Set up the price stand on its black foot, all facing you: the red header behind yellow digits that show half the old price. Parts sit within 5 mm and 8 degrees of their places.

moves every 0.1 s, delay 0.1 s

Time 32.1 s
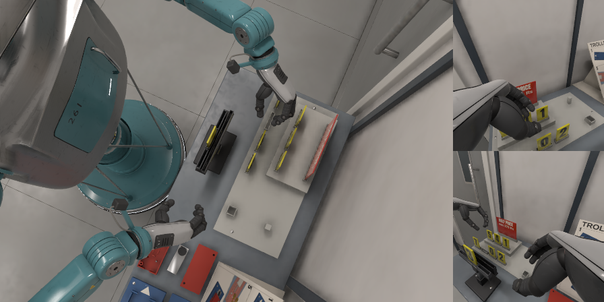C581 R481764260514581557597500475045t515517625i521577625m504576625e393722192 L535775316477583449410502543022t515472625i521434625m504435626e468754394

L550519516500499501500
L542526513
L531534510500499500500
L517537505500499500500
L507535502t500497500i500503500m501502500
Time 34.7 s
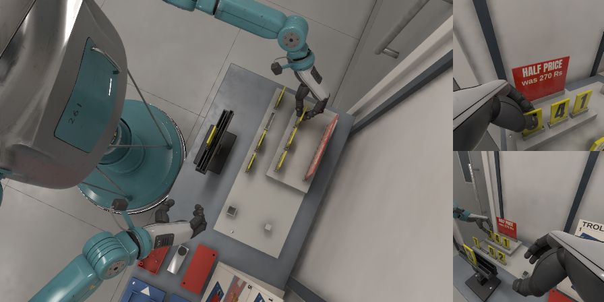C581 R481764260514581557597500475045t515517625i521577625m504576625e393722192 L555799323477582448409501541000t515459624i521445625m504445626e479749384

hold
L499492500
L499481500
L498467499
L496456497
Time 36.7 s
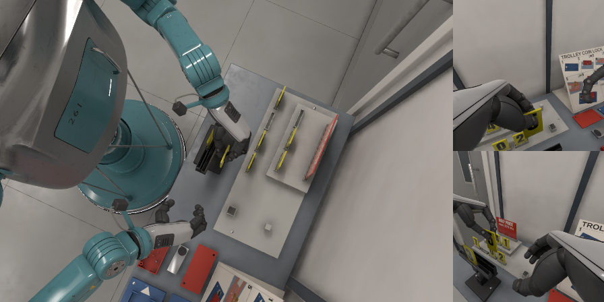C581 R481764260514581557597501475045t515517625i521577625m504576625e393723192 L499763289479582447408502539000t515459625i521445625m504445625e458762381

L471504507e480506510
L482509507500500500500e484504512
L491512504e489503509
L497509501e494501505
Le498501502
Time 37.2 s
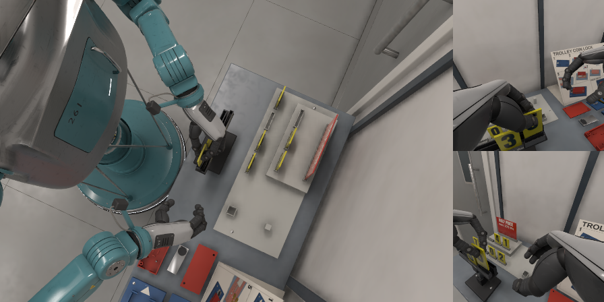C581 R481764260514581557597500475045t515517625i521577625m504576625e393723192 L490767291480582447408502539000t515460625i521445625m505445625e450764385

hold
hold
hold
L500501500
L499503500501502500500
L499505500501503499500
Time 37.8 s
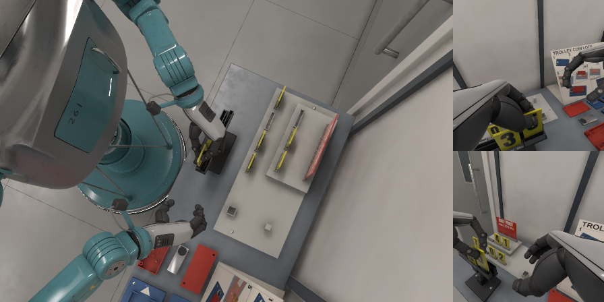C581 R481764260514581557597500475045t515517625i521577625m504576625e393723192 L490768291479582447408502540000t515460625i521445625m505445625e450764385

L500505500
L500505500
L500505500
L500506500
L500506500
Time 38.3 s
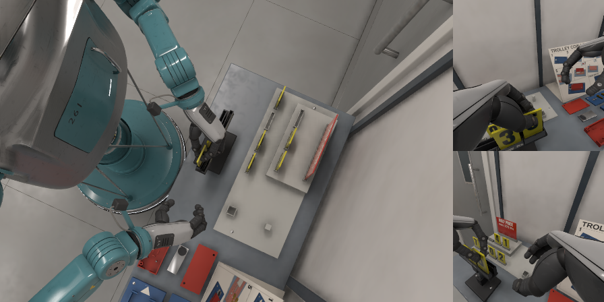C581 R481764260514581557597500475045t515517625i521577625m504576625e393723192 L490771291479583448409503541000t515460625i521445625m505445625e450764387

L500505500
L500505500
L500505500
L500506500
L500505500
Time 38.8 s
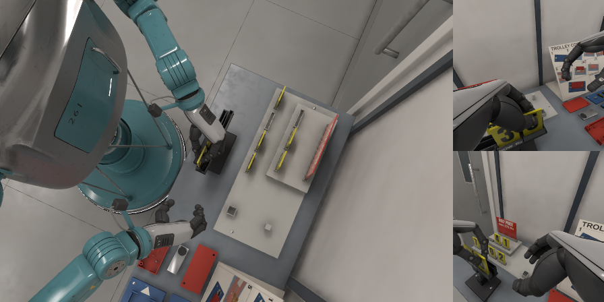C581 R481764260514581557597500475045t515517625i521577625m504576625e393723192 L490774291479583448409503541000t515460625i521445625m505445625e449764387

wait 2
Lt501491497i500505499m500503499
L500499500t500497499i500502499m500501499
Lt500501500i500499500m500499500
Lt500501500m500499500
Lt500502500i500498500m500498500
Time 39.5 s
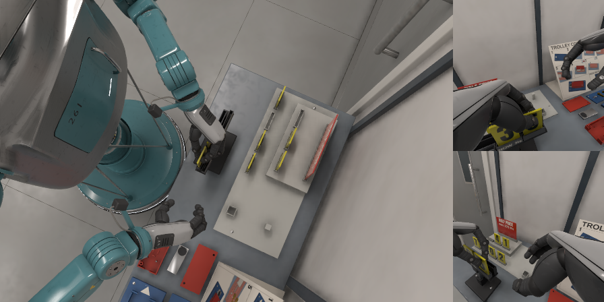C581 R481764260514581557597500475045t515517625i521577625m504576625e393723192 L490774291479583448409503541003t515461625i521444625m505444625e449764387

Lt500502500i500498500m500498500
Lt500507500i500494500m500495500
Lt500510500i500491500m500491500
Li500494500m500493500
hold
Li500499500
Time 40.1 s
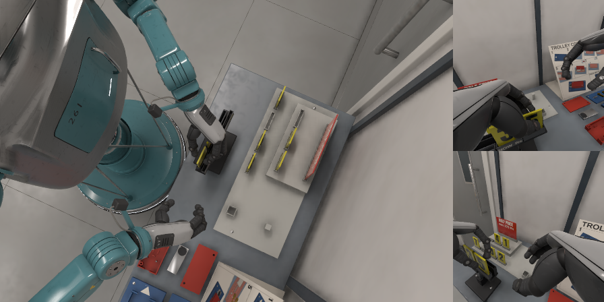C581 R481764260514581557597500475045t515517625i521577625m504576625e393723192 L490774291479583448409503541021t515471625i521435625m504435625e449764387

hold
hold
hold
L500493500
L500485500
L502477500
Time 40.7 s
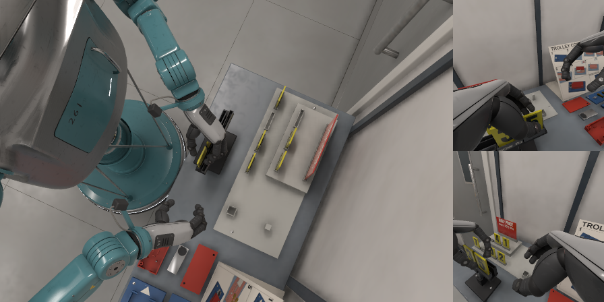C581 R481764260514581557597500475045t515517625i521577625m504576625e393723192 L490771291479583448409503541022t515472625i521435625m504434625e450764387

L506475500
L514483500500500501500
L524495501
L535507501
L543514501
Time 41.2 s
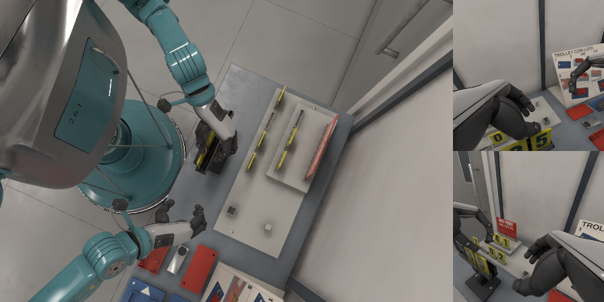C581 R481764260514581557597500475045t515517625i521577625m504576625e393723192 L500765291478582448409502541022t515472625i521435625m504434625e458761384

L547518501499500501500
L549518501
L549518502
L549519502500499500500
L547521501500499501500
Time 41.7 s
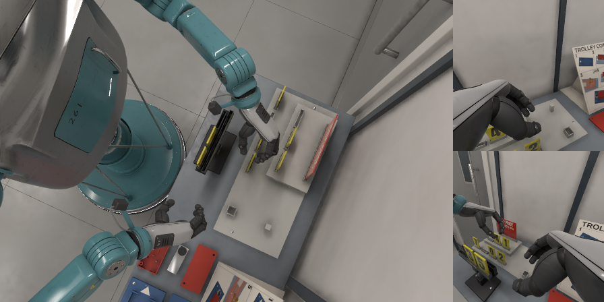C581 R481764260514581557597500475045t515517625i521577625m504576625e393723192 L527776292477582447409501541022t515472625i521435625m504434625e469756382

L544523501
L535530501
L525536500500500500500
L513536500
L505531500t500497500i500503500m500503500
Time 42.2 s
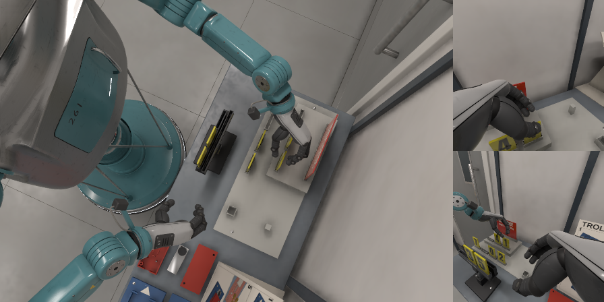C581 R481764260514581557597500475045t515517625i521577625m504576625e393723192 L541792293475581447409499542022t515472625i521435625m504435625e476752376

L500524500t501495499i500502500m500501500
L499518500t500498500m500502500
L500510500i500501500
L500504500
hold
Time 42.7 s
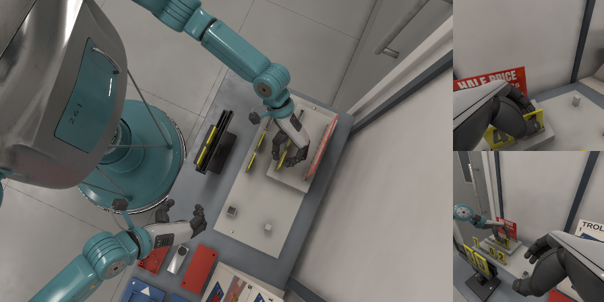C581 R481764260514581557597500475045t515517625i521577625m504576625e393723192 L541799293476581447409500541017t515470625i521437625m505437625e475752374

hold
Lt500494500i500505500m500505500
hold
Lt500494500i500505500m500505500
Lt500494500i500505500m500505500
Lt500494500i500505500m500505500
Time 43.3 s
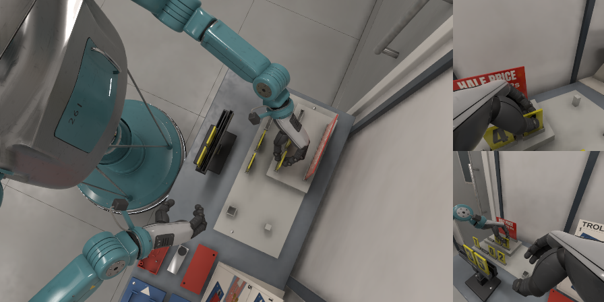C581 R481764260514581557597500475045t515517625i521577625m504576625e393723192 L541799293476581447409500541005t515463625i521443626m505443625e475752374

Lt500494500i500506500m500505500
L500501500t500497499i500502499m500501499
Lt501492497i500504498m500501499
Lt501487495i499506497m500502498
Lt501486495i499508497m500504498
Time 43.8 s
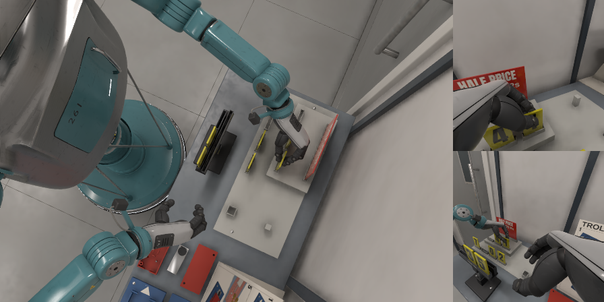C581 R481764260514581557597500475045t515517625i521577625m504576625e393723192 L541799293476581447409500541000t515460625i521445626m504445625e475752374

L500501500
Li499509497
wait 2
L500491500
L499479500
L498464501
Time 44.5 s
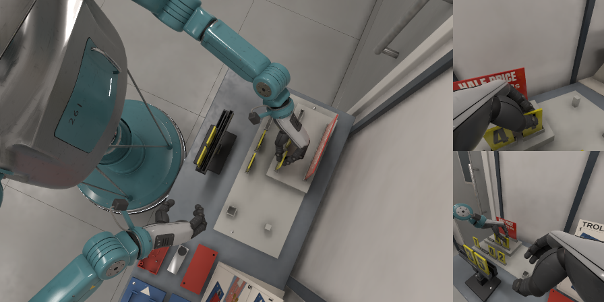C581 R481764260514581557597500475045t515517625i521577625m504576625e393723192 L541793293476581447409500541000t515460625i521446626m504445625e475752375

L496454502500499500500
L491448505
L484448509
L475455515499500500500e497501524
L468464519499499500500
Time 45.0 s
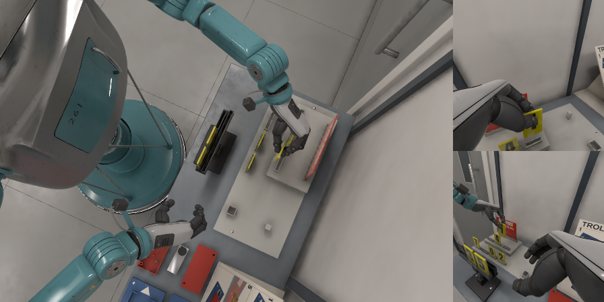C581 R481764260514581557597500475045t515517625i521577625m504576625e393723192 L535770296477581447408501540000t515460625i521446626m504445625e475752383

L460477524
L455488526
L452496528500500500500
L452499528
L457502525
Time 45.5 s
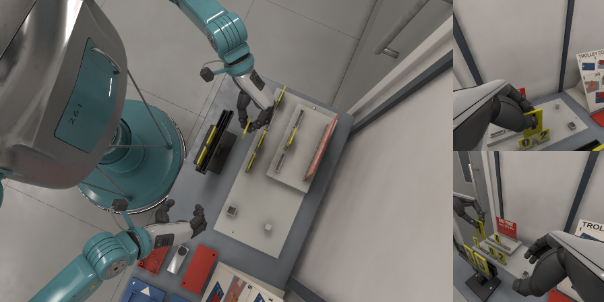C581 R481764260514581557597500475045t515517625i521577625m504576625e393723192 L512763310479582446408502538000t515460625i521446626m504445625e462756400

L466505520
L479510512
L491513505500500500500
L497510501
L499504500
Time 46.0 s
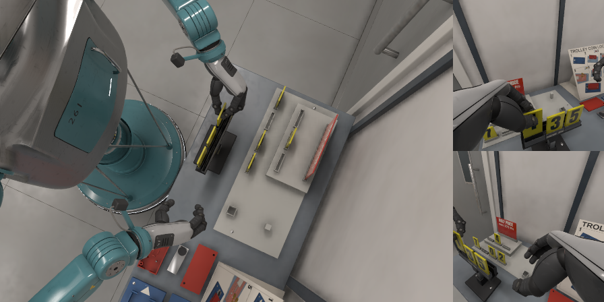C581 R481764260514581557597500475045t515517625i521577625m504576625e393723192 L502767316479582446408502538000t515460625i521446626m504445625e452757408

hold
hold
L500501500499501500500
L499504500
L499505500499501499500
L500506500
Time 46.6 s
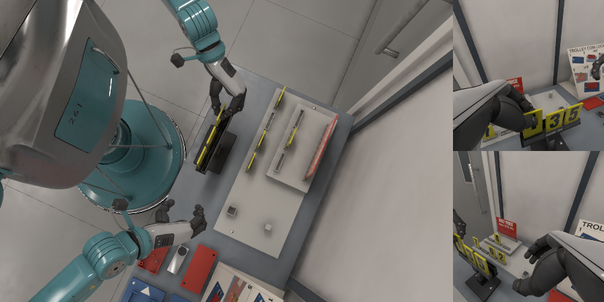C581 R481764260514581557597500475045t515517625i521577625m504576625e393723192 L501768316479581445408503539000t515460625i521446626m504445625e451757409

L500506500
L500506500
L500505500
L500505500499500500500
L500506500
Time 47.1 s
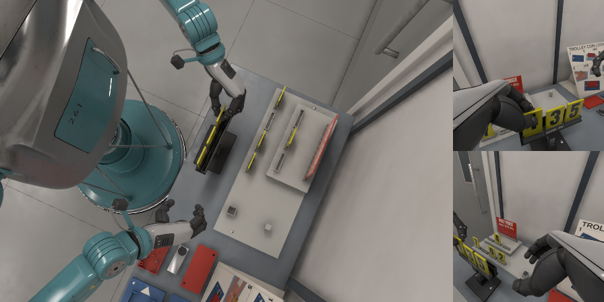C581 R481764260514581557597500475045t515517625i521577625m504576625e393723192 L501771316479581445408503539000t515460625i521446626m504445625e449757409

L500506501
L500505501
L500505501499499501500
L500505500
hold
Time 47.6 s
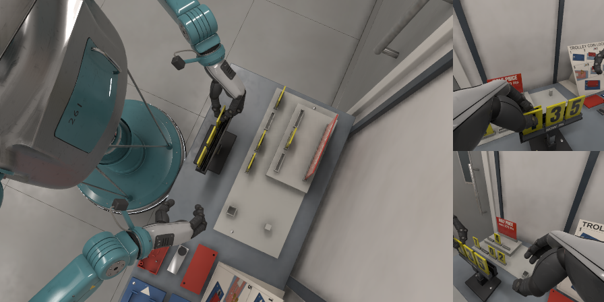C581 R481764260514581557597500475045t515517625i521577625m504576625e393723192 L501774316479580444408503539000t515460625i521446626m504445625e448757410

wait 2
Lt500494498i500504498m500502499
L500499500t500501500i500501500m500501500
Li500499500m500499500
Lt500501500i500498500m500498500
Lt500501500i500497500m500497500
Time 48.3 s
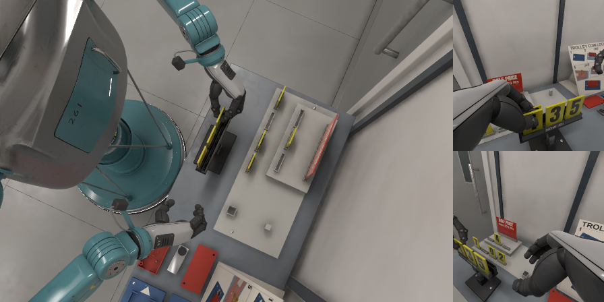C581 R481764260514581557597500475045t515517625i521577625m504576625e393723192 L501774316479580444408503539002t515462625i521445626m504444625e448757410

Lt500502500i500497500m500497500
Lt500509500i500493500m500492500
Lt500510500i500492500m500492500
Lm500495500
hold
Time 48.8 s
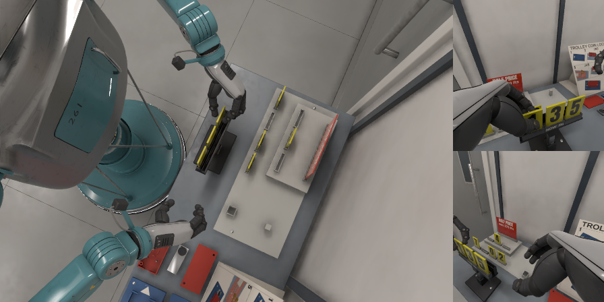C581 R481764260514581557597500475045t515517625i521577625m504576625e393723192 L501774316479580444408503539019t514470625i521436626m504435625e448757410

Lt501501500
hold
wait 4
L500493500
L500484500
L502476500
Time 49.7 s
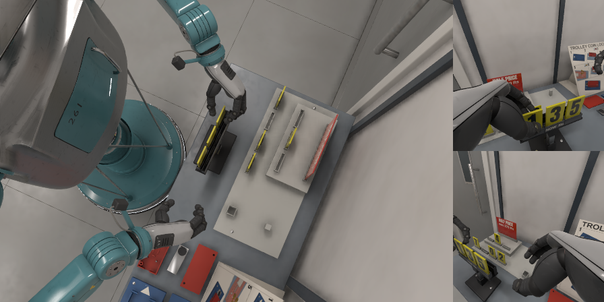C581 R481764260514581557597500475045t515517625i521577625m504576625e393723192 L501772316479580443408503539022t515472625i521434626m504435625e449757409

L506473498
L515479496
L526488493
L537496490500501500500
L545501488
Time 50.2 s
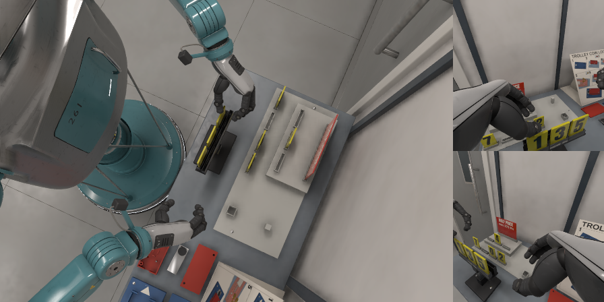C581 R481764260514581557597500475045t515517625i521577625m504576625e393723192 L510762314479580444408503539022t515472625i521434626m504435625e461755404

L550502487
L551502487
L550502487500501499500
L550502487
L550502487
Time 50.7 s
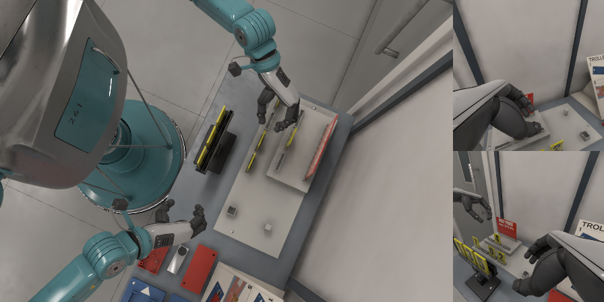C581 R481764260514581557597500475045t515517625i521577625m504576625e393723192 L535763307478580444409503541022t515472625i521434626m504435625e477749392

L550503487499500499500
L548506488
L544510489
L535519491
L525528493500500500500
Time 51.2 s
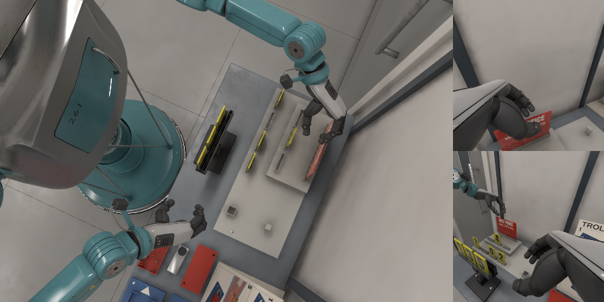C581 R481764260514581557597500475045t515517625i521577625m504576625e393723192 L561768301477579444409503542022t515472625i521434626m504435625e490739377

L513532497
L506530499t500497500i500503500m500502500
L502524500t500494499i500504499
L501518499t500498500i500502500
L500511500i500501500
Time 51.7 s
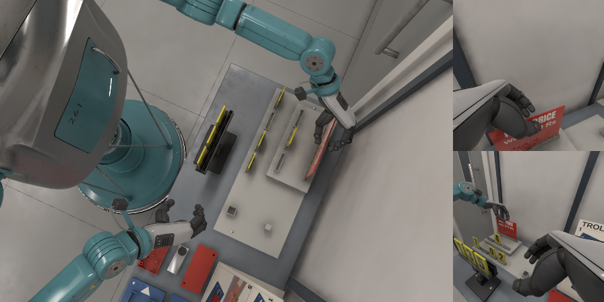C581 R481764260514581557597500475045t515517625i521577625m504576625e393723192 L565780300477579443409503542016t515469625i521437625m504436625e491737369

Lt500501500
hold
hold
Lt500494500i500506500m500505500
L501500500t500495500
Lt500495500i500507500m500505500
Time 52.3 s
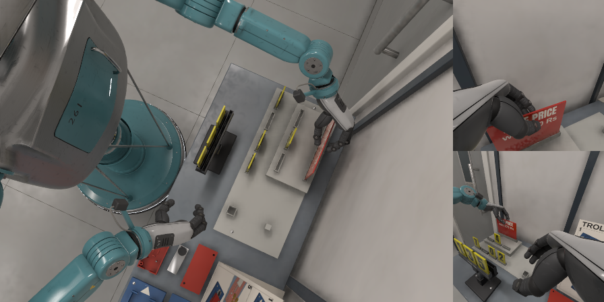C581 R481764260514581557597500475045t515517625i521577625m504576625e393723192 L565782300477579444409503542009t515465625i521442626m504440625e491737369

Lt500495500i500507500m500505500
Lt500495500i500507500m500505500
Lt500495500m500505500
Lt500498499m500501499
L500501500t500492497i500506498m500501499
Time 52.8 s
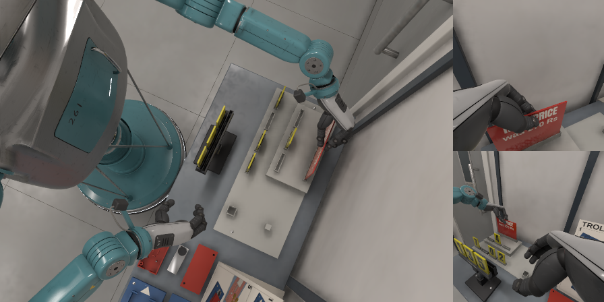C581 R481764260514581557597500475045t515517625i521577625m504576625e393723192 L565782300477579443409503542000t515462625i521448626m504446626e491737369

Lt501486494i499509496m500502498
Lt501483494i499510496m500503499
Lm500503499
Lt502484494m500502499
Lm500501499
Li499508497
hold
L500499500
L500492500
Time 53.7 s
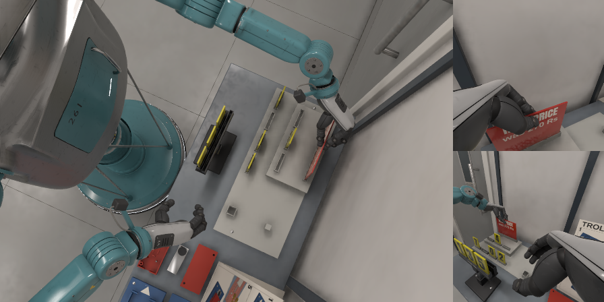C581 R481764260514581557597500475045t515517625i521577625m504576625e393723192 L565782300477579444409503541000t515462624i520450625m504448624e491737369

L499483501
L498471501
L496462501
L492455500
L486452500500499500500
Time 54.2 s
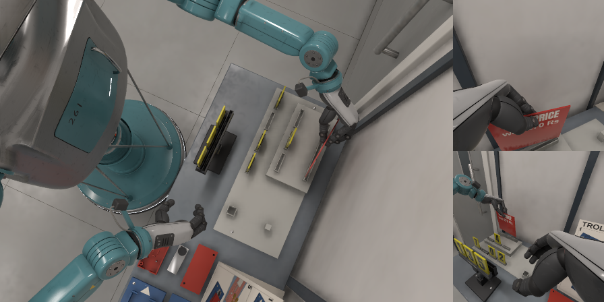C581 R481764260514581557597500475045t515517625i521577625m504576625e393723192 L564767300477579444409504541000t514462624i520450625m504447624e491737375

L477455501
L469460501500499500500
L461468502500499500500
L455476502499499501500
L450485501499499501500
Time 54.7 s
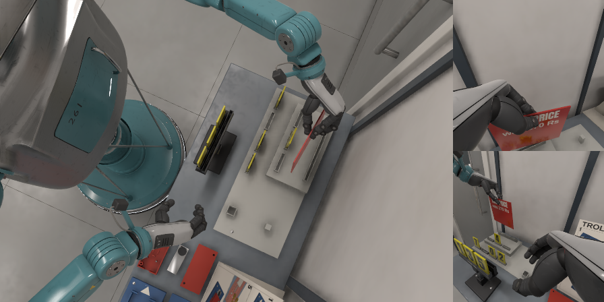C581 R481764260514581557597500475045t515517625i521577625m504576625e393723192 L544746301480579443408504538000t514462624i520450625m504447624e487741384

L448492501
L447497502500499501500
L447499502500499501500
L447500501
L448501501500500501500i500507497m500504498
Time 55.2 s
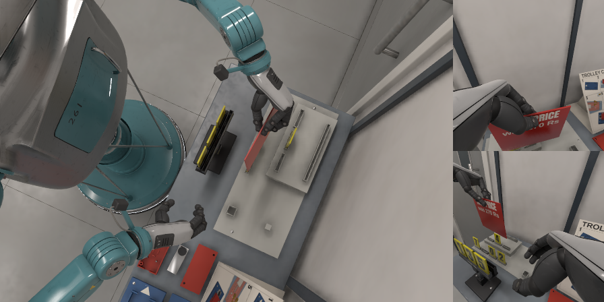C581 R481764260514581557597500475045t515517625i521577625m504576625e393723192 L519745301481579442407504536000t514462624i520450625m504447624e476750391

L451503502
L458504502500500500500
L471507501
L484509500
L494507500
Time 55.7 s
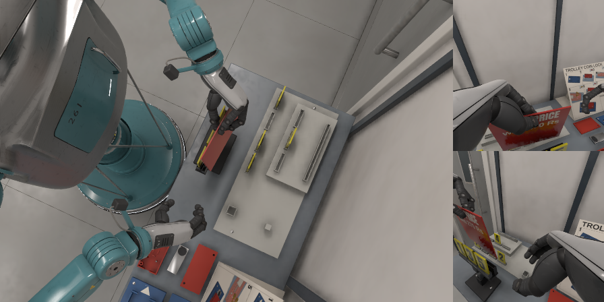C581 R481764260514581557597500475045t515517625i521577625m504576625e393723192 L501747302482579442407504535000t514462624i521451625m504447624e467756394

hold
L500501499
hold
hold
L501499500502497504500
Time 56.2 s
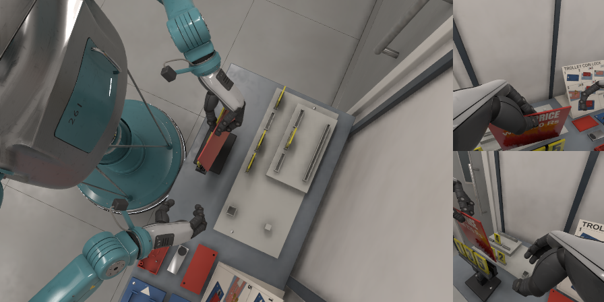C581 R481764260514581557597500475045t515517625i521577625m504576625e393723192 L500748302481579442407504536000t514462624i521451625m504447624e466756394

L501499500504495508500t504484494
L501500499504495508500
L500500499503496507500
L500500500502497504500
hold
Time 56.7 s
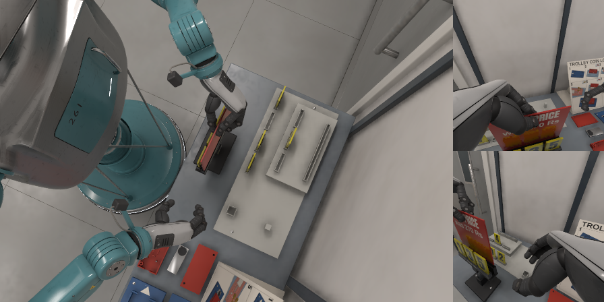C581 R481764260514581557597500475045t515517625i521577625m504576625e393723192 L500748302476580444404491528000t515462624i521451625m504447624e469755388

hold
hold
L500502500500501500500
L500504501
L500506501500501500500
L500506500
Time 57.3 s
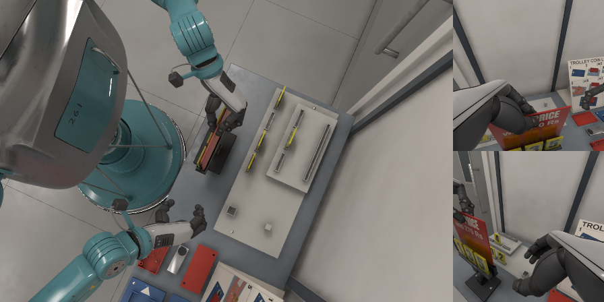C581 R481764260514581557597500475045t515517625i521577625m504576625e393723192 L500750302475580445405491529000t515462624i521451625m504447624e469756389

L500506500
L500506500
L500506500
L500506500
L500506500
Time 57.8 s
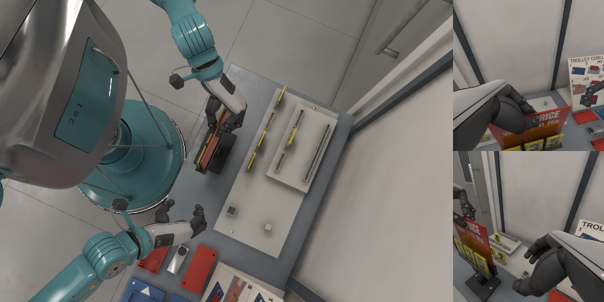C581 R481764260514581557597500475045t515517625i521577625m504576625e393723192 L500753302475580445405491529000t515462624i521451625m504447624e467756390

L500506500
L500505500
L500506500
L500506500
L500506500t504483494i499505498m501504498
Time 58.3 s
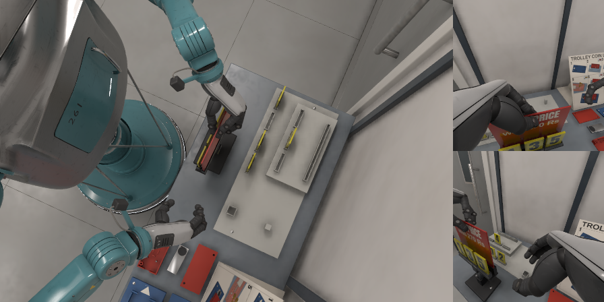C581 R481764260514581557597500475045t515517625i521577625m504576625e393723192 L500756302475580445405491529000t515462624i521451625m504447624e465757392

L500506500
L500505500
L500503500
hold
hold
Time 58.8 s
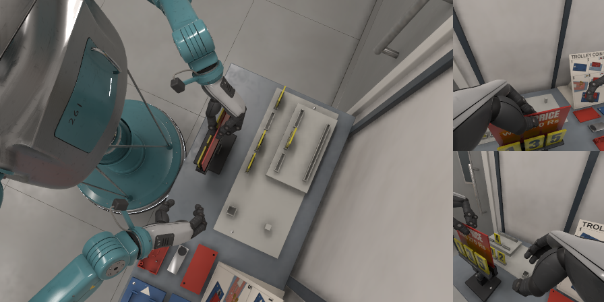C581 R481764260514581557597500475045t515517625i521577625m504576625e393723192 L500758302475580445405491529000t515462624i521450625m505447624e464757392

Lt502491497i500503499m500502499
Lt499500500i500499500m500501500
L500500500t500501500m500499500
Lt500501500i500498501m500498500
Lt501501500i500496501m500497500
Lt501501499i500495501m500496500
Lt501507499i500487500m500491500
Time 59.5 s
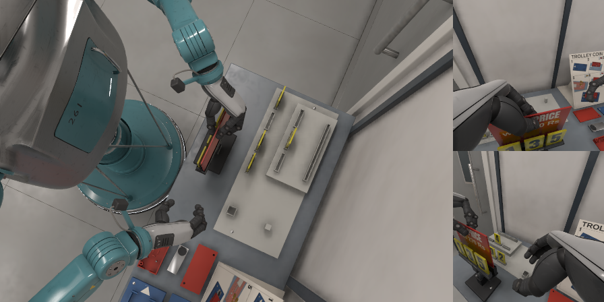C581 R481764260514581557597500475045t515517625i521577625m504576625e393723192 L500758302475580445405491529004t515466625i520450626m505444624e464757392

Lt501510499i500483498m500491501
Lt500507500i500483500
Lt500501500i501493500
hold
hold
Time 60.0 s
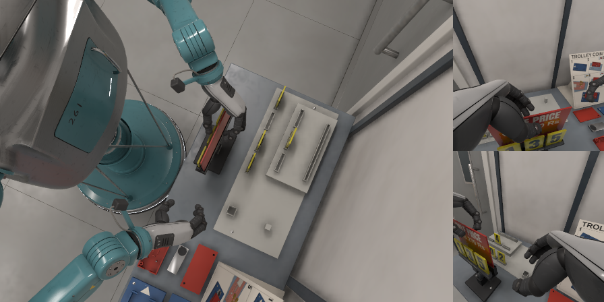C581 R481764260514581557597500475045t515517625i521577625m504576625e393723192 L500758302475580445405491529023t515472624i521433626m505435625e464758392

Li500502500
Li500501500
hold
hold
hold
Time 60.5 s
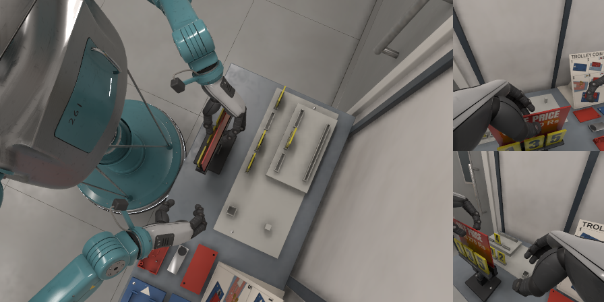C581 R481764260514581557597500475045t515517625i521577625m504576625e393723192 L500758302475580445405491529022t515472624i521435626m505435625e464758392

hold
L500492500t500506500i500494500m500493500
L500484500t500512500i500488500m500488500
L501474501500501499500t500516500i500484500m500484500
L502469504500502499500e520488496
L505471512500504499500e519486505
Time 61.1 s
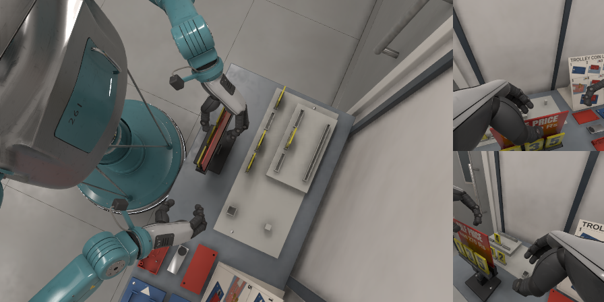C581 R481764260514581557597500475045t515517625i521577625m504576625e393722192 L501748302476580445405492531052t515486624i521419626m505420625e470755390

L510479521499506499500e513487516
L515487532499508498500
L519493540499510497500
L521496544499511497500
L521496545499511497500
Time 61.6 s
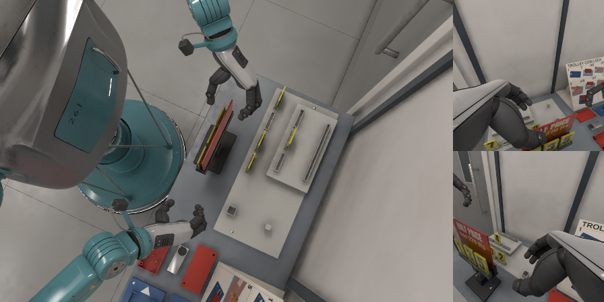C581 R481764260514581557597500475045t515517625i521577625m504576625e393722192 L508742319471580448411496545056t515489624i521418626m505418625e472748406

L521496544499510497500
L520497541499509498500e494488525
L515498532499506499500
L510498522500503499500
L505499511
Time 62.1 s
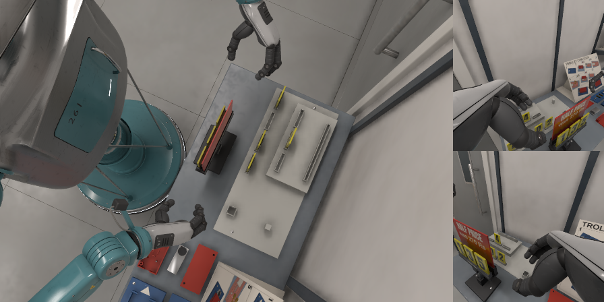C581 R481764260514581557597500475045t515517625i521577625m504576625e393722192 L516740338467580451417500556056t515489624i521418626m505418625e469742418

L502500504501501500500
hold
L500500500500500500500
hold
hold
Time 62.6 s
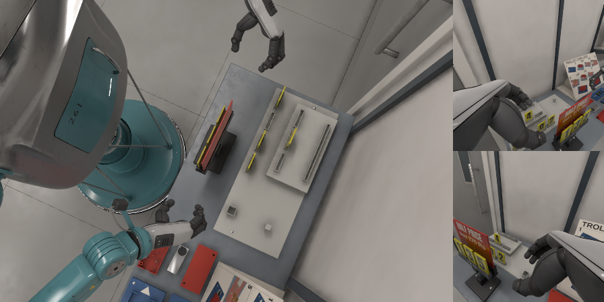C581 R481764260514581557597500475045t515517625i521577625m504576625e393722192 L517740339467581451418500557056t515489624i521418626m505418625e469741418

hold
hold
hold
hold
hold
